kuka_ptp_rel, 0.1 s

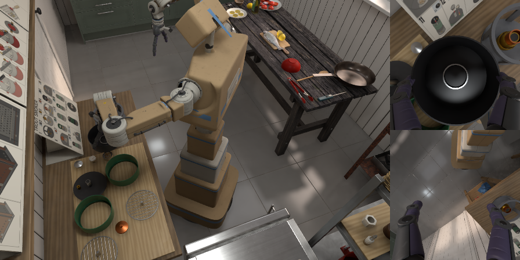R joints 132 18 -106 97 -84 39 75, 371 -174 1237, 0 0 -100, 0 100 0, 126, tips 0 -74 146, 0 74 147. L joints 91 62 -93 112 -75 -17 -129, 425 387 1039, 34 2 -94, 5 -100 0, 126, tips 0 87 138, 0 -85 139. Torso joints 627. Base. Camera -332 1029 2148, 24 -60 -77, -92 -39 2

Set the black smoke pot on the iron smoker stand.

R: PTP_REL {A1 0.02, A2 -0.03, A3 0.03, A4 0.02, A5 -0.01, A6 0.01, A7 0.05}
L: PTP_REL {A1 0.15, A2 -4.06, A3 -0.12, A4 -3.10, A5 0.58, A6 0.76, A7 -1.64}
